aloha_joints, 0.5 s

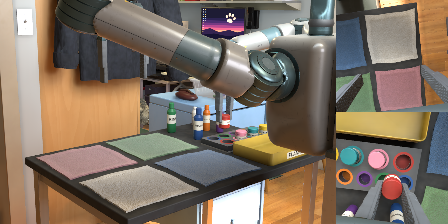R joints 103 37 -105 116 -84 80 -101, 535 -157 864, 1 -1 -100, 3 100 -1, 41. L joints 136 59 -111 116 118 -97 54, 473 340 1074, 0 0 -100, 0 100 0, 128. Torso joints 592. Base. Camera -639 1108 1274, 75 -63 -22, -64 -77 1
[2.372, 1.031, -1.946, 2.018, 2.065, -1.697, 0.943, 1.00, 1.800, 0.646, -1.825, 2.028, -1.470, 1.392, -1.764, 0.32, 0.592, 0.000, 0.000, 0.000]

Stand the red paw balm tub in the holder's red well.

[2.372, 1.030, -1.945, 2.017, 2.065, -1.697, 0.943, 1.00, 1.764, 0.601, -1.853, 2.155, -1.536, 1.344, -1.588, 0.28, 0.592, 0.000, 0.000, 0.000]
